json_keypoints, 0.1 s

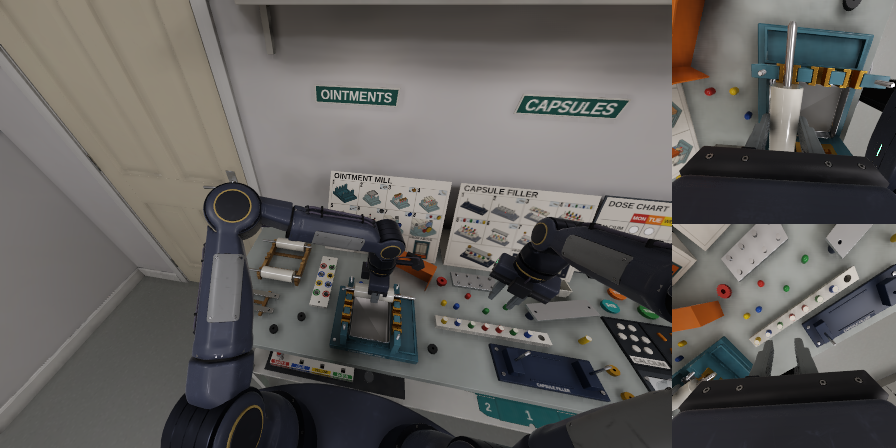R 410 -340 174, 0 0 -100, -50 -87 0, 30. L 413 -33 109, 1 0 -100, -100 0 -1, 39. Base. Camera 54 14 707, 71 13 -69, 18 -98 0
{"right": {"points": [410.8, -340.2, 293.9, 422.8, -318.7, 173.8, 398.1, -361.8, 173.9]}, "left": {"points": [412.3, -33.1, 228.8, 383.5, -32.8, 108.6, 442.5, -32.9, 108.9]}, "base": [0.0, 0.0, 0.000]}

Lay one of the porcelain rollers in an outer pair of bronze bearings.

{"right": {"points": [410.9, -340.2, 293.8, 422.8, -318.8, 173.7, 398.1, -361.9, 173.9]}, "left": {"points": [412.1, -33.0, 224.4, 402.8, -32.7, 104.4, 422.9, -32.8, 104.5]}, "base": [0.0, 0.1, 0.000]}
